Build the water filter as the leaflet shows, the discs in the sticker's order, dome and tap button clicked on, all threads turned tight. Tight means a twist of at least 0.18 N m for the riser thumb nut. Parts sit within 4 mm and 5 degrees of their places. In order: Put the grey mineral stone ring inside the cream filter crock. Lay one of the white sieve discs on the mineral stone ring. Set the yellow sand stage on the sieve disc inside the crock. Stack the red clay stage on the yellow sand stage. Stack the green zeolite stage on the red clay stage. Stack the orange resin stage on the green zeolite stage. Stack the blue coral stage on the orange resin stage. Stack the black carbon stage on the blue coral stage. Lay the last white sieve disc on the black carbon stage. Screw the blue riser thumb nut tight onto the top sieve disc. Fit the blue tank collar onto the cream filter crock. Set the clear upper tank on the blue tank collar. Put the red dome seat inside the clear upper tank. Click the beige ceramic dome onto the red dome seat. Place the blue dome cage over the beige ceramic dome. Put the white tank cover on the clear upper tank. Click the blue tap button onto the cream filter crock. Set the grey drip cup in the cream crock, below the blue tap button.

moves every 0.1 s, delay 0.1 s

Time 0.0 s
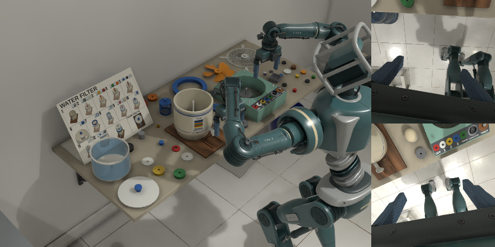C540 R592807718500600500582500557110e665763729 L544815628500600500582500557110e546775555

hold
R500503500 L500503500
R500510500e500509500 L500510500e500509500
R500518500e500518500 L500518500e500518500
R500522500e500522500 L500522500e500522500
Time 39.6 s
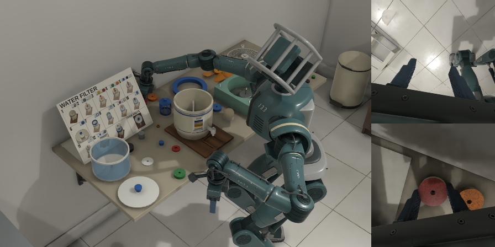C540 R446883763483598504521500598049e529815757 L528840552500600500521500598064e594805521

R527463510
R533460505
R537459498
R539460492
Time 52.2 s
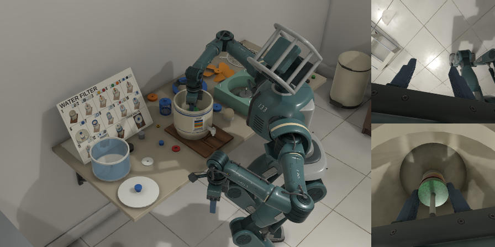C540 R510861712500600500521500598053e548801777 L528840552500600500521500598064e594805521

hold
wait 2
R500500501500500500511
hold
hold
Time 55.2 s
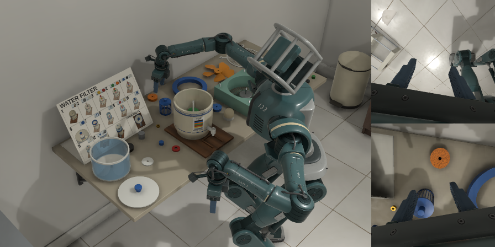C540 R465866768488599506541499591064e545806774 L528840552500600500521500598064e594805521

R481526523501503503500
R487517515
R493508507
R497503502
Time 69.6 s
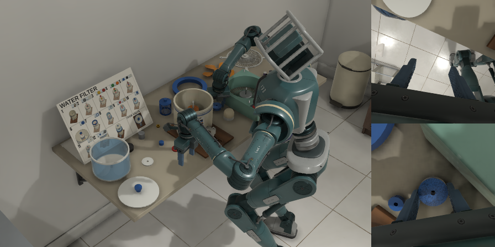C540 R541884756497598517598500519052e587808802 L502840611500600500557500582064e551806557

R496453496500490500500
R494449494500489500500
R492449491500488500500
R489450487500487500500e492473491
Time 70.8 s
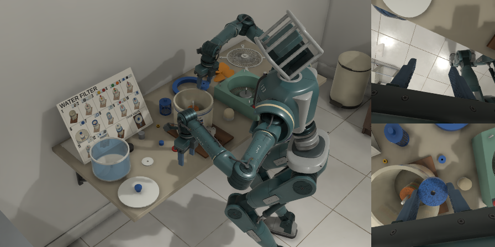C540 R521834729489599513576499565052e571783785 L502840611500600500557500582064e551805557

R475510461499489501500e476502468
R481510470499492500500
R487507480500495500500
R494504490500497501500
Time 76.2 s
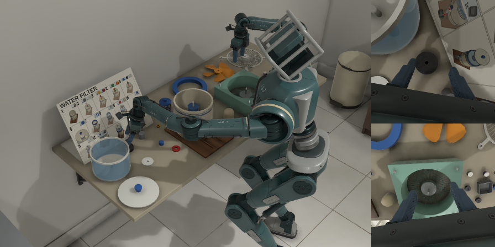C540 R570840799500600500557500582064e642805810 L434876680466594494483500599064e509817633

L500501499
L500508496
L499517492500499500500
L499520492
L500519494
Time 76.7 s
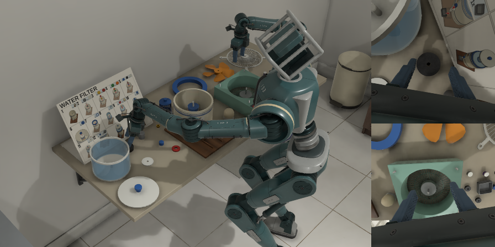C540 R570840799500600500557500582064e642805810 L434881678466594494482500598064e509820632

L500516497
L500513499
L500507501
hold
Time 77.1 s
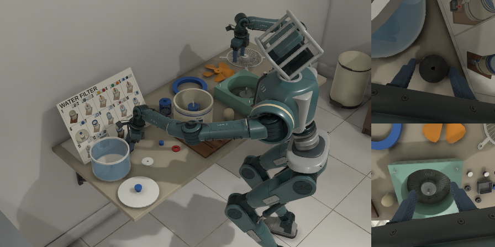C540 R570840799500600500557500582064e642805810 L434887677466594494482500598064e509823632

hold
L500500500500500500495
hold
L500500500500500500495
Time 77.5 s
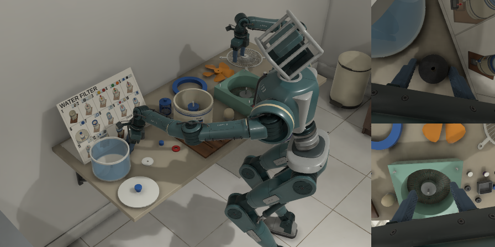C540 R570840799500600500557500582064e642805810 L434888677466594494482500598060e509823633

hold
L500500500500500500495
hold
L500500500500500500495
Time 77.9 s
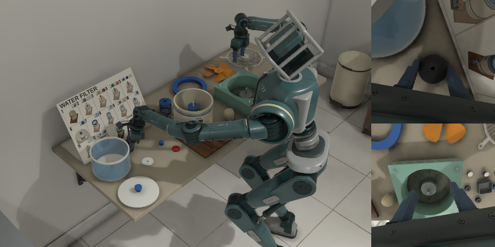C540 R570840799500600500557500582064e642805810 L434888677466594494482500598051e509823633

hold
hold
hold
L501489500500500500495
L502477501500501500500
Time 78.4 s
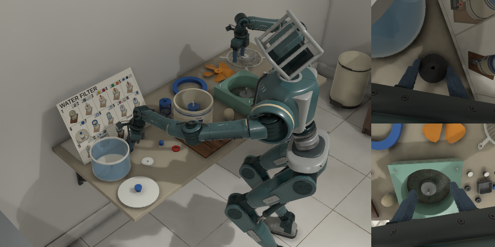C540 R570840799500600500557500582064e642805810 L434888677466594494482500598049e509822632

L509465503500503500500
L517459507500504500500e496478481
L523458510500504500500
L528460512499505499500
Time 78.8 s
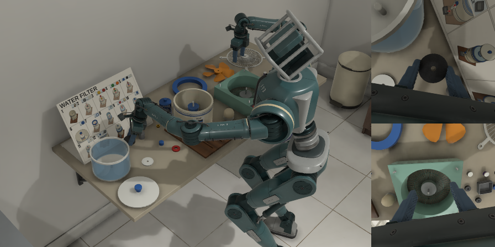C540 R570840799500600500557500582064e642805810 L439872679465594496486500599049e508814624

L532461514499505499500
L534463515500505499500
L535466516500505499500
L536467517500505500500
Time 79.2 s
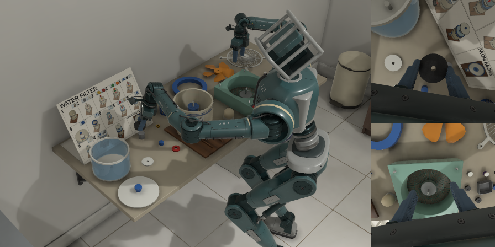C540 R570840799500600500557500582064e642805810 L453855685466594498494500600049e508808620

L538470518500505500500e500485501
L539472519500505499500e500485505
L540475520500505499500e500487508
L542478520500505499500e500489510
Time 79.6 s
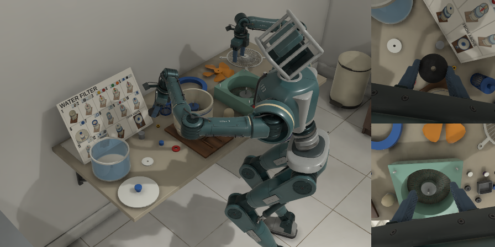C540 R570840799500600500557500582064e642804810 L469842693466594501501500600049e508801622

L544482520500505500500e501488511
L545486521500504500500e501490513
R500499500 L546492521500505499500
L546496521500505499500
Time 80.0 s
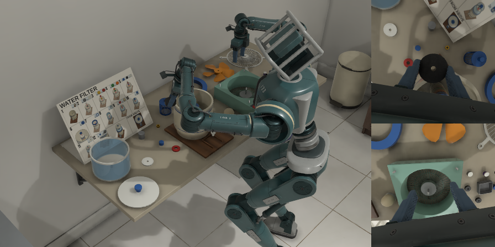C540 R570840799500600500557500582064e642805810 L486835701465594503508500600049e508798626

L544504519500504500500
L539508518500504500500
L530509513500504499500
L520507508
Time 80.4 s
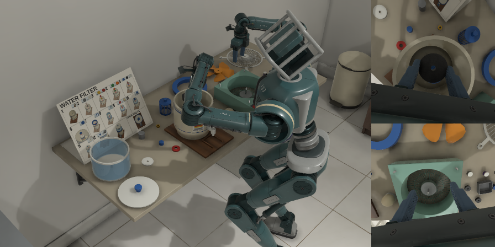C540 R570840799500600500557500582064e642805810 L505836710466594505514500599049e509798634

L510504504
L503502502
hold
hold
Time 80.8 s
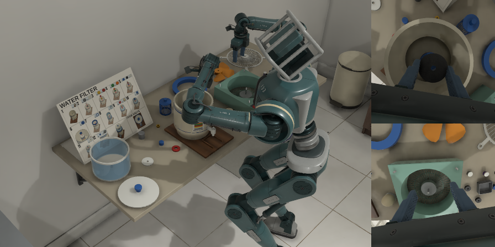C540 R570840799500600500557500582064e642805810 L511838712466594506516500599049e509799637

L498502498500501503500
L497504497500501505500
L498506498500500504500
L499508499
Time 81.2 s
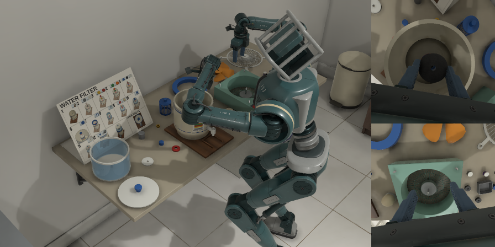C540 R570840799500600500557500582064e642805810 L510839712463593506517500598049e509799637

L500513500
L500517500
L500518500
L500516499
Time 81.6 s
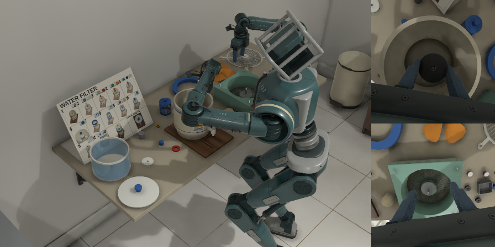C540 R570840799500600500557500582064e642805810 L510844711462592506517501599049e508802637

L500509500
L500503500
hold
hold
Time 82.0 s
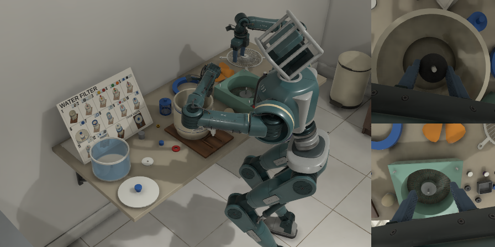C540 R570840799500600500557500582064e642805810 L510849711461592506517501599049e508804636

hold
L501500500500500500515
Le500495499
L500500500
hold
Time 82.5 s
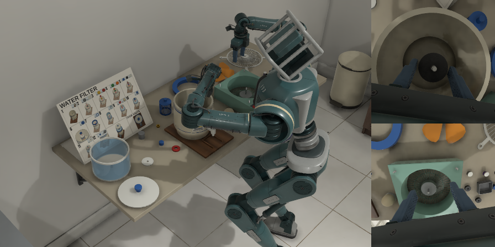C540 R570840799500600500557500582064e642805810 L510849711461592506517501599064e508803636

L500498500
L500489500
L499478500
L498472498500500499500
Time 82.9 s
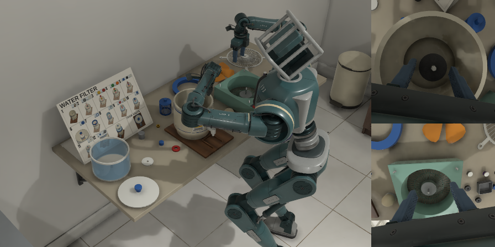C540 R570840799500600500557500582064e642805810 L510845711461592506517501599064e508802636

L495471495499501498500e502478494
L485472485499502497500e502475481
L475475475499502495500e501484470
L468486468499502494500e500498465
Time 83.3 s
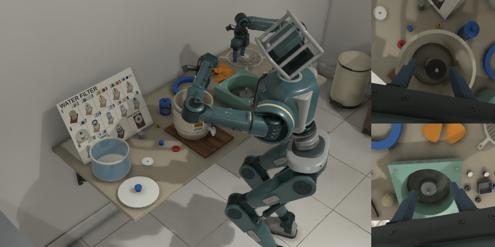C540 R570840799500600500557500582064e642804810 L505833707465593506519501598064e509793632

L466498466498502494500e500506464
L465509465498503494500e501511466
L466517465499503495500e502514468
L468523466499502495500e503515471
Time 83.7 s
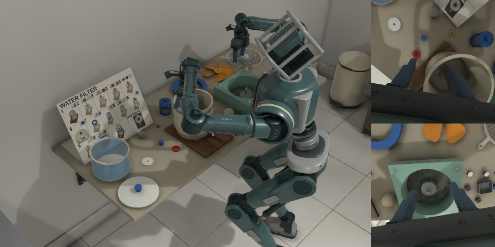C540 R570840799500600500557500582064e642805810 L490833692474597505523501597064e509795617

L470527468498502494500
L472530470498503494500
L472533471498503495500
L473535472498502495500
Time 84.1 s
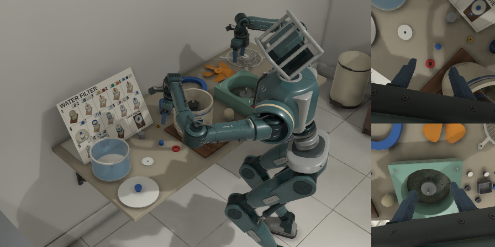C540 R570840799500600500557500582064e642805810 L477845678483599504527501596064e510802606

L474536473499502494500
L475537474499503494500
L477537475498503495500
L478537477498502495500
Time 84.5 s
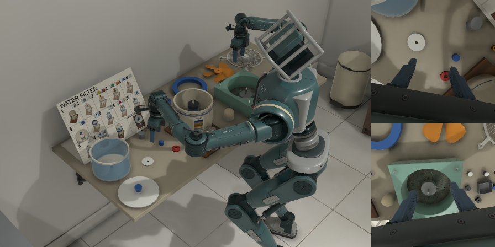C540 R570840799500600500557500582064e642805810 L465864664494600502531500595064e512811602

L480535478499502495500
L485527484499502497500
L490518489499501498500
L494508495
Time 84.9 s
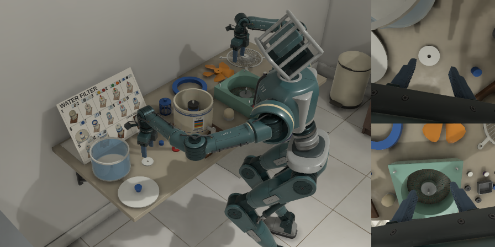C540 R570840799500600500557500582064e642805810 L459875657500600500534500594064e512815603

hold
hold
hold
L501509499
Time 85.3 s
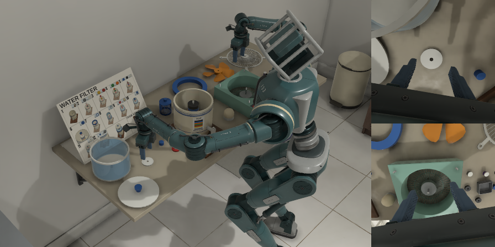C540 R570840799500600500557500582064e642805810 L458876657500600500533500594064e511816604

L502519498
L502523497
L501522498
L501518499
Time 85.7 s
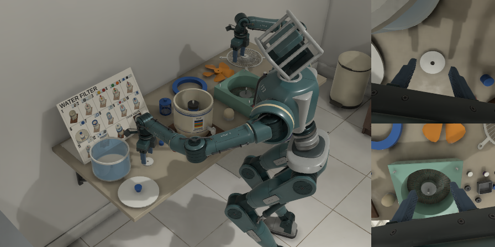C540 R570840799500600500557500582064e642805810 L458884656500600500533500594064e512819603

L501513500
L500507500
hold
hold
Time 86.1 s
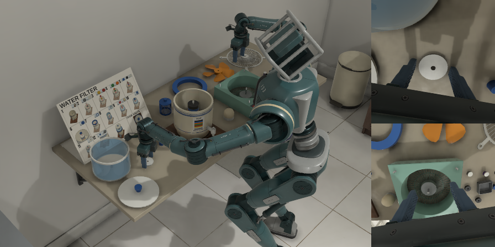C540 R570840799500600500557500582064e642805810 L459889655500600500533500594064e512822604

L500500500500500500495
hold
L500500501500500500495
hold
L500500500500500500495
